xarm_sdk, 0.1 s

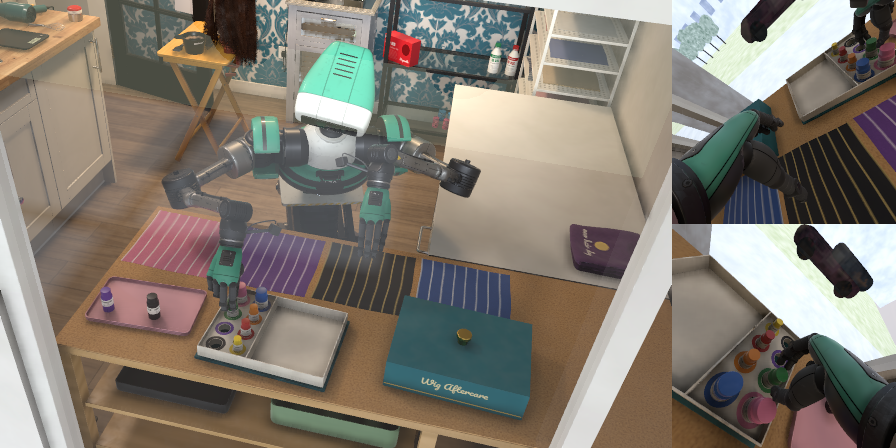R 676 -322 874, 0 0 -100, 96 -29 0, 33, tips 15 23 124, 24 70 125, 6 71 125, -10 40 66, -22 39 59. L 585 22 976, 0 0 -100, -96 29 0, 96, tips 15 12 123, 21 -106 124, 4 -106 125, -13 -107 122, -28 -104 102. Base. Camera 1880 -330 1993, -79 17 -59, 16 99 7
right.set_servo_cartesian([675.6, -322.2, 873.8, 179.8, 0.1, 72.9])
right.set_gripper_position(290)
right.move_thumb(15.0, 22.8, 124.3)
right.move_index(24.3, 70.3, 125.3)
right.move_middle(6.4, 70.7, 125.0)
right.move_ring(-9.7, 40.2, 66.1)
right.move_little(-21.6, 38.9, 59.4)
left.set_servo_cartesian([585.4, 22.0, 975.7, 180.0, 0.1, -107.1])
left.set_gripper_position(850)
left.move_thumb(15.1, 12.0, 123.1)
left.move_index(21.1, -105.7, 124.2)
left.move_middle(4.0, -106.2, 125.3)
left.move_ring(-12.5, -106.9, 121.5)
left.move_little(-28.1, -104.4, 102.2)
base.move(0.0, 0.0, 0.0)

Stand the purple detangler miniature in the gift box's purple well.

right.set_servo_cartesian([675.9, -322.3, 879.2, 179.8, 0.1, 72.9])
right.set_gripper_position(348)
right.move_thumb(15.0, 17.8, 124.3)
right.move_index(23.3, 75.3, 125.3)
right.move_middle(6.4, 75.7, 125.0)
right.move_ring(-9.7, 40.4, 65.5)
right.move_little(-21.4, 38.9, 59.5)
left.set_servo_cartesian([585.3, 22.0, 975.8, 180.0, 0.1, -107.1])
